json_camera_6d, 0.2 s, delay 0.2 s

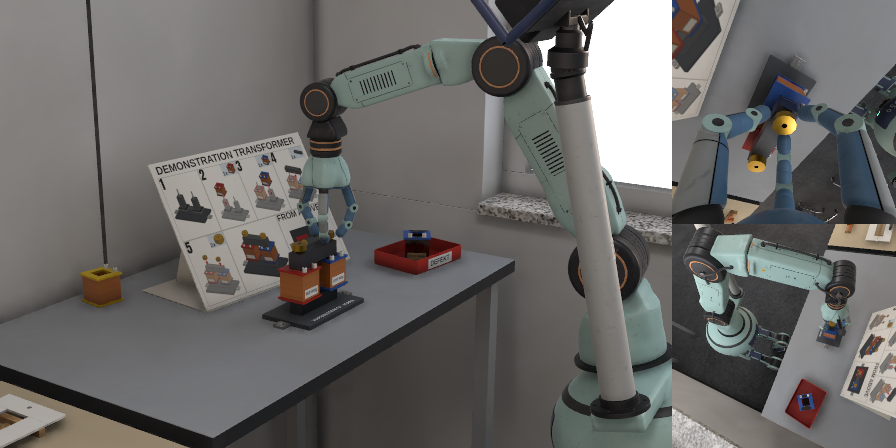R -18 14 2023, 1 96 28, 81 16 -57, 37, tips 0 -26 147, 23 13 146, -23 13 147. Base. Camera 717, -1 -96 -28
{"arm": {"position": [-0.018, 0.014, 2.023], "rotation": [0.588, -0.228, 0.776, 0.809, 0.157, -0.566], "gripper": 0.037, "thumb": [0.000, -0.026, 0.147], "index": [0.023, 0.013, 0.146], "middle": [-0.023, 0.013, 0.147]}, "base": [0.000, 0.000, 0.000]}

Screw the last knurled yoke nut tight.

{"arm": {"position": [-0.018, 0.014, 2.023], "rotation": [0.592, -0.227, 0.773, 0.806, 0.158, -0.570], "gripper": 0.025, "thumb": [0.000, -0.019, 0.147], "index": [0.019, 0.011, 0.146], "middle": [-0.018, 0.010, 0.147]}, "base": [0.000, 0.000, 0.000]}
